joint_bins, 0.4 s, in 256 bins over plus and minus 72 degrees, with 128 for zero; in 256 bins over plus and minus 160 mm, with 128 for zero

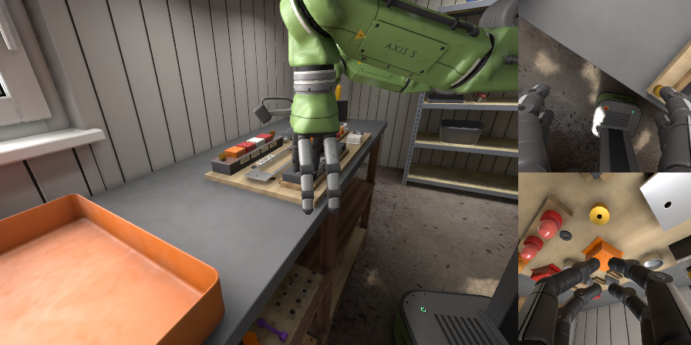R joints 3 8 21 78 117 110 112, 579 -340 945, 23 -47 -85, 90 43 0, 9, tips 18 -12 146, 18 12 146, -18 12 147, -18 -12 147. L joints 2 33 3 75 122 145 -142, 599 217 968, 0 0 -100, 14 -99 0, 126, tips 18 74 147, 18 -74 147, -18 -74 147, -18 74 147. Torso joints 813. Base. Camera 614 591 1152, 18 -90 -40, -98 -17 -6

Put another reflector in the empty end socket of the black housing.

145 137 123 119 133 119 131 18 128 128 128 128 128 128 128 128 128 128 128 128 128 128 128 128 128 128 128 255 128 128 128 128 128 128 128 128 128 128 128 128 128 128 128 128
